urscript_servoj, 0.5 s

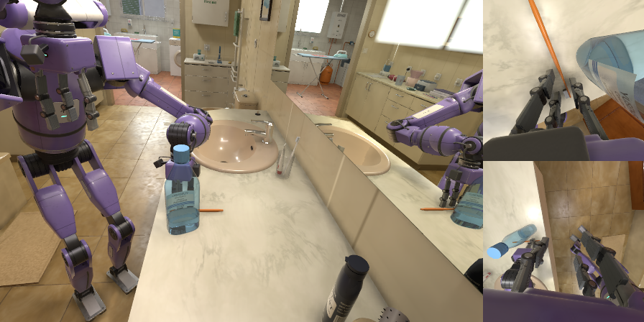R joints 151 75 -94 118 -56 89 133, 450 -99 1189, 0 0 -100, -88 -47 0, 60. L joints 54 53 -30 120 58 -96 95, 508 136 840, 13 -13 -98, 59 -78 19, 27. Torso joints 427. Camera 1050 -301 1413, -50 71 -49, 78 62 9
servoj([2.6350, 1.3069, -1.6426, 2.0523, -0.9798, 1.5541, 2.3196]) # right
rq_move(135) # right
servoj([0.9415, 0.9178, -0.5163, 2.0906, 1.0051, -1.6766, 1.6620]) # left
rq_move(201) # left
set_torso([0.427])

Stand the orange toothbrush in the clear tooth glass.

servoj([0.9660, 0.9028, -0.5367, 2.0679, 1.0095, -1.7079, 1.6674]) # left
rq_move(219) # left
